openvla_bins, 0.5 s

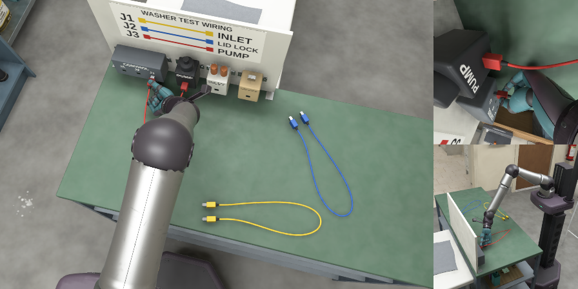R -202 -188 1074, -64 -70 31, 1 39 92, 2, tips 13 35 124, 16 59 126, 7 45 62, -10 44 56, -22 42 51. Base. Camera 987, 0 -35 -94

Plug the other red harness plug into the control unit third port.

129 123 127 117 127 129 0 131 146 116 132 111 115 128 128 128 128 128 128 128 128 128 128 128 128
